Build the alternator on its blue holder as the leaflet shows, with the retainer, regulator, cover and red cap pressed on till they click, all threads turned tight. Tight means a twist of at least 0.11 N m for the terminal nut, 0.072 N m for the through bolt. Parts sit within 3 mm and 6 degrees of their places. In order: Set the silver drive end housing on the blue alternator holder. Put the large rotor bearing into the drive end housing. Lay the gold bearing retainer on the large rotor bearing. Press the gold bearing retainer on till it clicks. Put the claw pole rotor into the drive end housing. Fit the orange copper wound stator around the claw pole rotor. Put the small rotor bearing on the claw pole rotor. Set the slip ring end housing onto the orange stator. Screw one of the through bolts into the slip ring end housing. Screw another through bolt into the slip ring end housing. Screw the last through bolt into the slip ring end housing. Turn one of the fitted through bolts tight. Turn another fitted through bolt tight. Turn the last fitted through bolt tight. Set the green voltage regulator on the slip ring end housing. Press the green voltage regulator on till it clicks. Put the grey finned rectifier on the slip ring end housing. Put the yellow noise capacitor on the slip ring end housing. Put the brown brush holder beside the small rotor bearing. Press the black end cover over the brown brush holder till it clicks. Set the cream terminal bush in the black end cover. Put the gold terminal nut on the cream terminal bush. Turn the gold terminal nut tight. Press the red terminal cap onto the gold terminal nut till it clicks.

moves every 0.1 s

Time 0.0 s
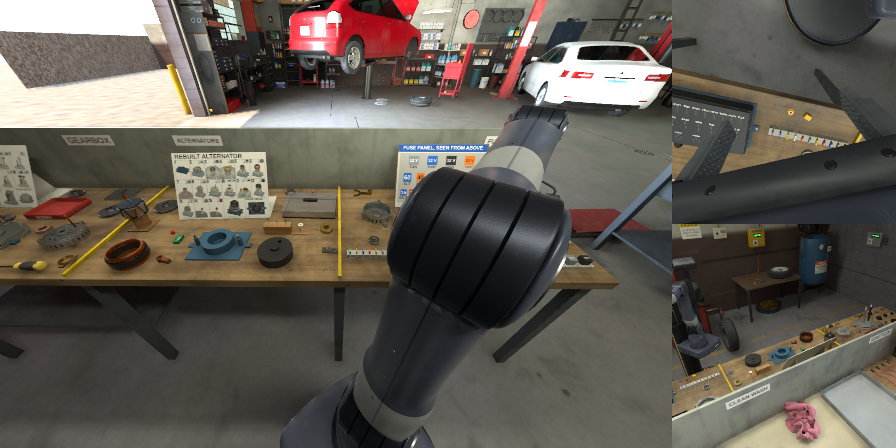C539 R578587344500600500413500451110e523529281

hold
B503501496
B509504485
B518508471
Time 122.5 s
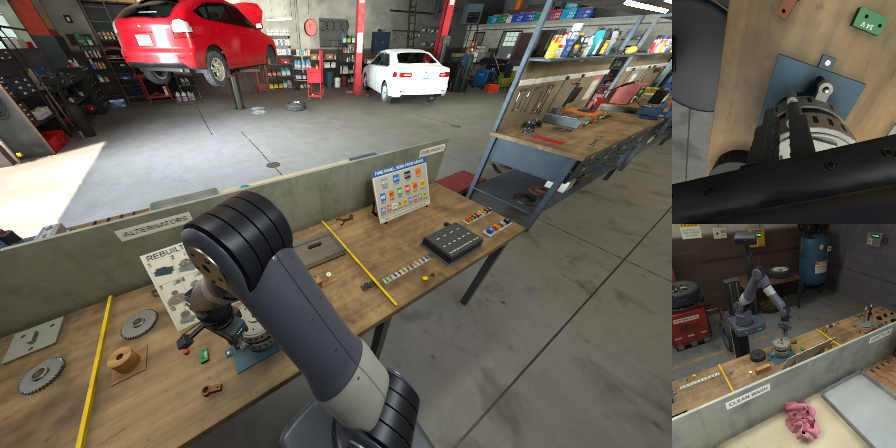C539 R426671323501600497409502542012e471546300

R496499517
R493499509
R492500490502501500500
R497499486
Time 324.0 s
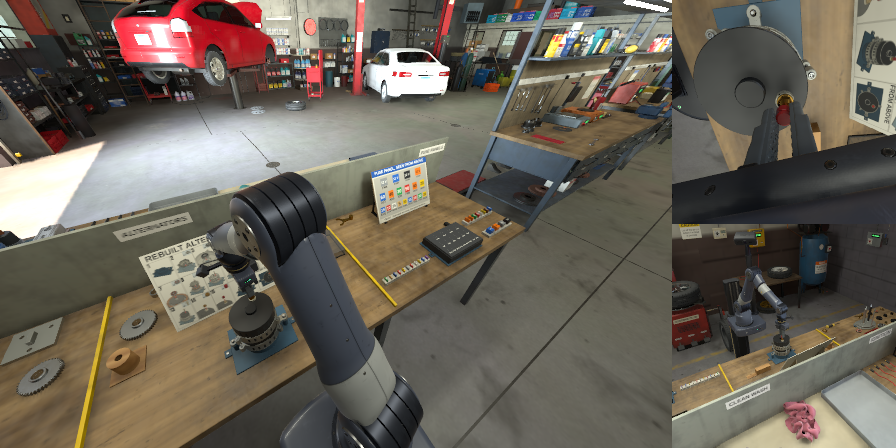C539 R432653353501600500435500576015e481543307

R500505500
R501505500
R501505499
R501505499
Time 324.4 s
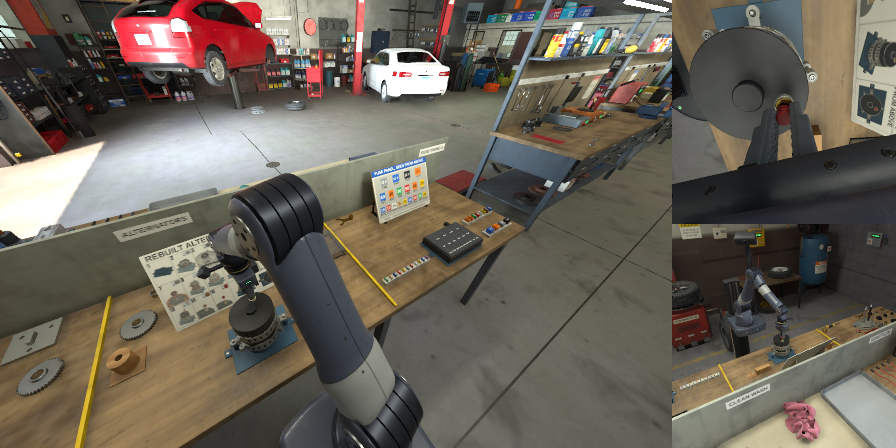C539 R431655353501600500435501576015e480544308

R501505499
R501503499
R501499499
hold
hold
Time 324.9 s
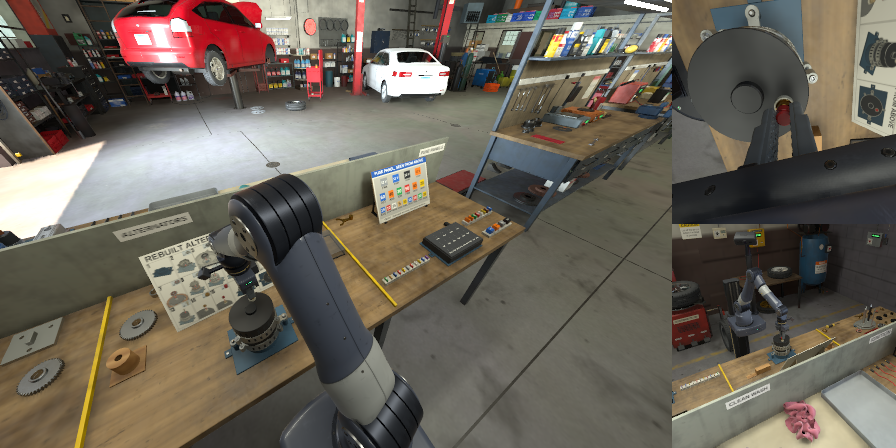C539 R431656353501600500435501576015e480544308

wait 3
R501503499
R501506499
R501509499
R501510499
R501511499
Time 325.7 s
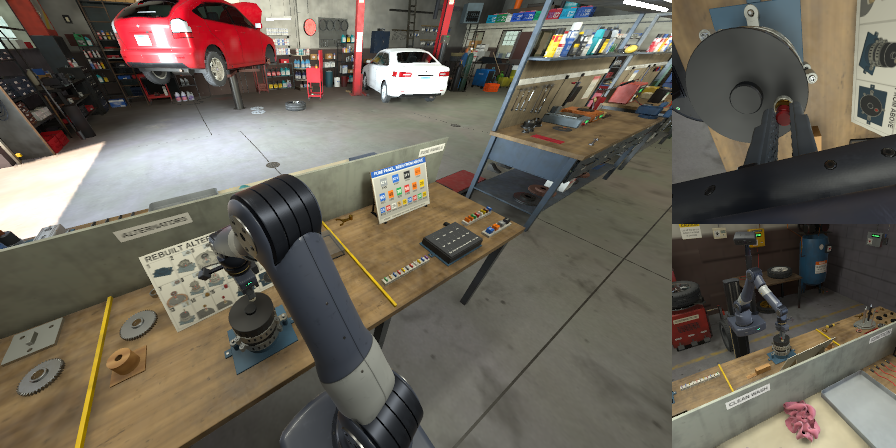C539 R431656353500600500435500576015e479545309

R501510499
R501505499
R501500499
R501499498
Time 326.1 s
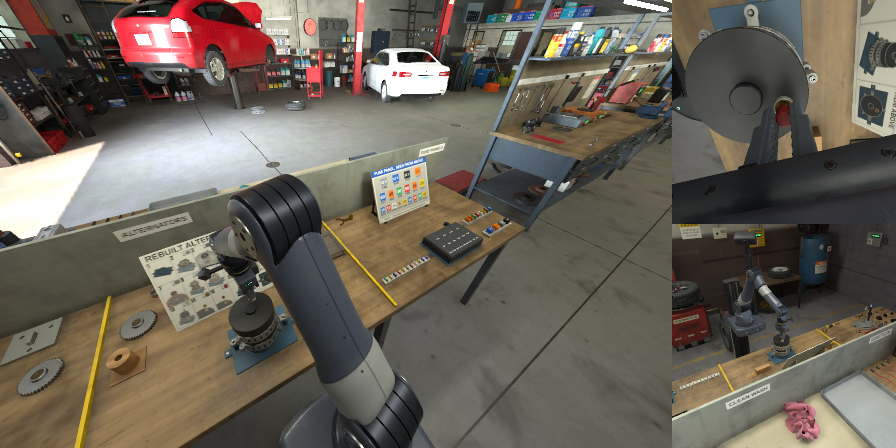C539 R431656353501600500435501576015e479544308

hold
hold
R501499499500500500500
hold
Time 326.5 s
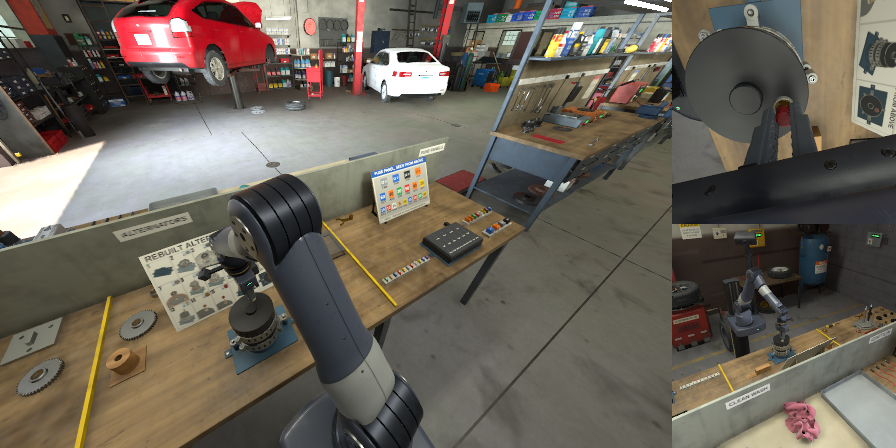C539 R431656353501600500435500576015e479544308

hold
hold
R501499500500500500500
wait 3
R501499499500500500510
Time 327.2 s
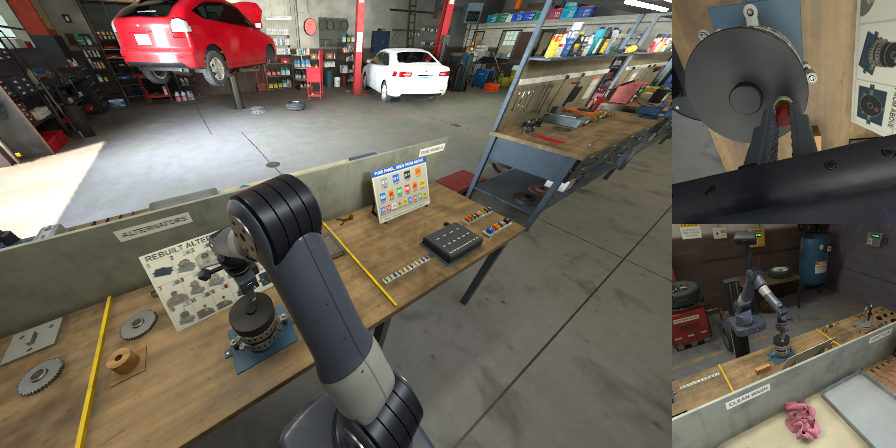C539 R431656353501600501435500576015e479544308

hold
hold
hold
hold
hold
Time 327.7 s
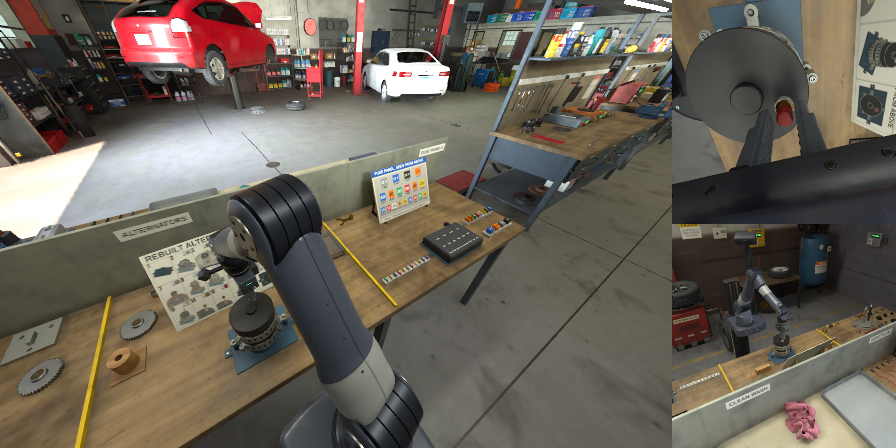C539 R431656353501600501435500576025e479544308

R502486499499500501500
R504472496499500501540
R513467488500500500540
R522471478500500500540
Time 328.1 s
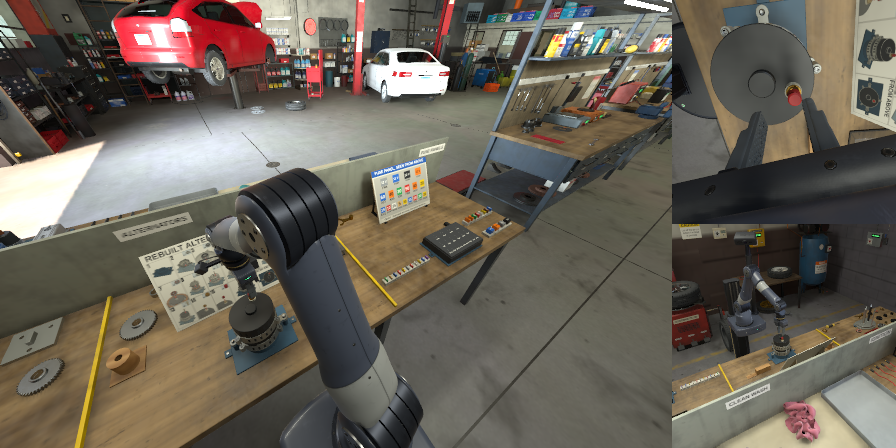C539 R435645349500600500435500576044e485540303

R529478472
R532484469
R529489472
R524492477
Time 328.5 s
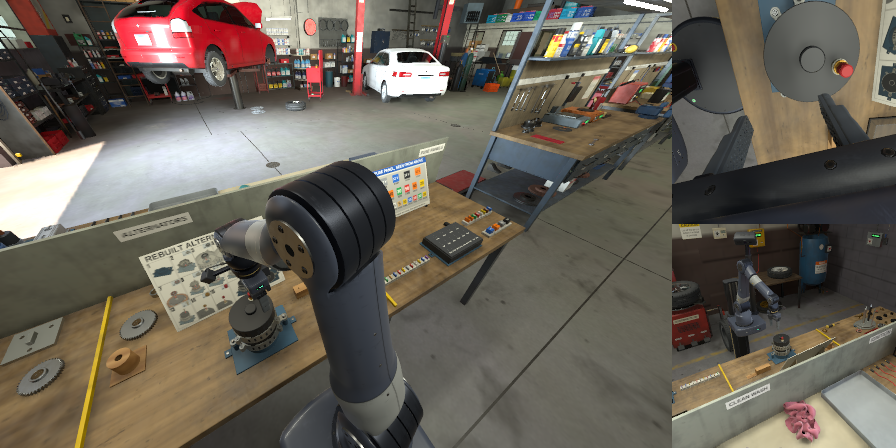C539 R447639337500600500435500576070e497533291

R514496487
hold
hold
hold
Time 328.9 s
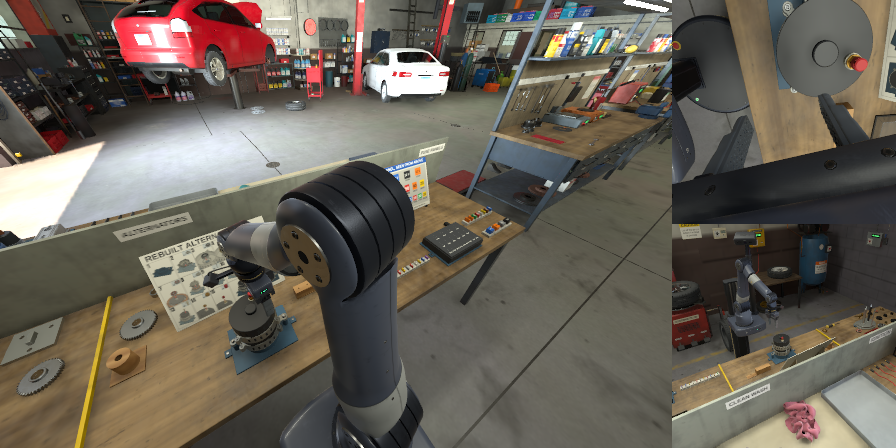C539 R449638335500600500435500576070e500531288

hold
hold
hold
hold
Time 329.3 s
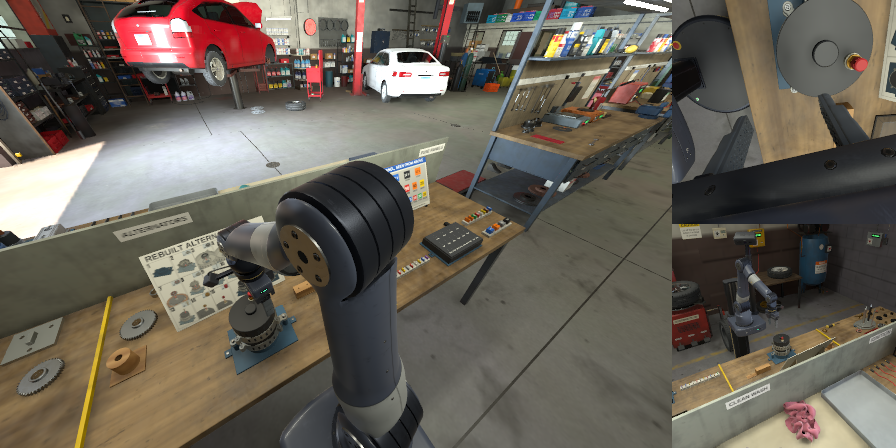C539 R449639335500600500435500576070e500532288

R501499500
hold
hold
hold
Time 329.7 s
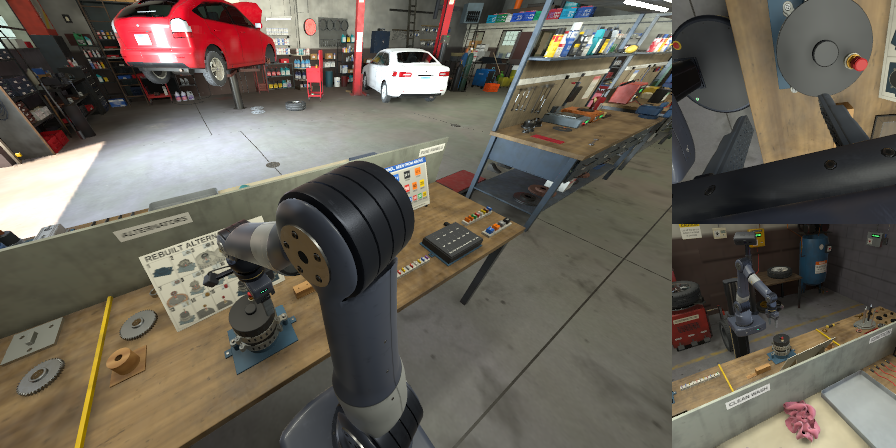C539 R449638335500600500435500576070e500532288

done
